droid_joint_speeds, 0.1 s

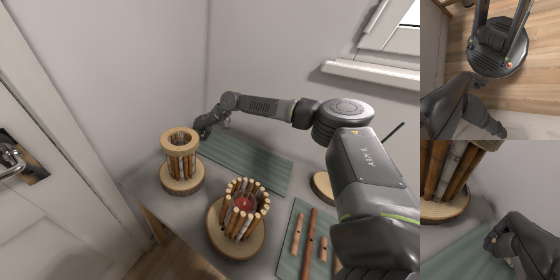R joints 111 46 -112 77 121 -45 -44, 625 -237 841, 9 -6 -99, 50 87 0, 0, tips 15 39 125, 17 51 126, 6 44 71, -9 40 64, -21 40 57. L joints 12 62 -42 137 50 -85 -54, 220 262 639, 16 45 -88, 38 79 48, 96, tips 15 12 123, 21 -106 124, 4 -106 125, -13 -107 122, -28 -104 102. Torso joints 181. Base. Head -24 32. Camera 158 -37 1271, 67 -35 -65, -40 -91 7

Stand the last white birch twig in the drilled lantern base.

[-0.21, -0.09, 0.09, -0.21, 0.15, -0.12, -0.11, 1.00, 0.000, 0.000, 0.000, 0.000, 0.000, 0.000, 0.000, 0.000, 0.000, 0.000, 0.000, 0.000, 0.000, 0.000, 0.000, 0.00, 0.00, 0.00, 0.00, 0.00, 0.00, 0.00, 0.00, 0.000, 0.000, 0.000, 0.000, 0.000, 0.000, 0.000, 0.000, 0.000, 0.000, 0.000, 0.000, 0.000, 0.000, 0.000, 0.000, 0.000, 0.000, 0.00, 0.00, 0.00]
